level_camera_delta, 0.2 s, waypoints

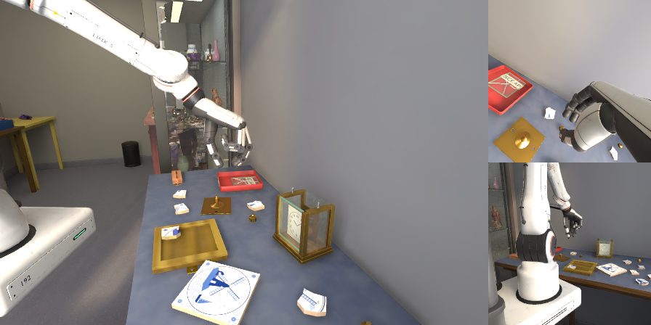R -50 220 728, 4 100 1, 98 -4 19, 26, tips 21 43 177, 34 90 178, 9 90 178, -14 57 94, -30 56 84. Base. Camera 398, 0 30 96, 100 1 0

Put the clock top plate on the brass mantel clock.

R474513532500505502500t500500500i500499500m500499500r500500499l501500500
